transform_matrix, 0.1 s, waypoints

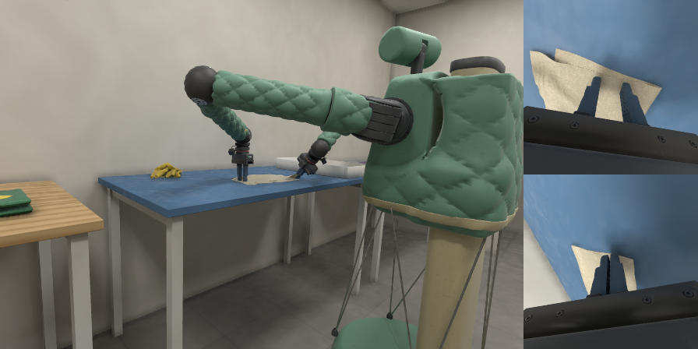R 637 -83 822, 68 -9 -73, -73 4 -68, 2. L 729 222 815, -5 0 -100, 100 1 -5, 30. Base. Camera -354 1129 1040, 72 -68 -14, -69 -73 4
right matrix: -0.087 -0.728 0.680 0.637 -0.995 0.037 -0.088 -0.083 0.039 -0.685 -0.728 0.822; gripper: 0.002
left matrix: -0.013 0.999 -0.051 0.729 1.000 0.013 -0.004 0.222 -0.004 -0.051 -0.999 0.815; gripper: 0.030
base: 0.000 0.000 0.000

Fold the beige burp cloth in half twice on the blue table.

right matrix: -0.087 -0.735 0.672 0.636 -0.995 0.038 -0.088 -0.083 0.039 -0.677 -0.735 0.822
left matrix: 0.001 0.999 -0.051 0.736 1.000 -0.001 -0.001 0.223 -0.001 -0.051 -0.999 0.814
base: 0.000 -0.001 0.000
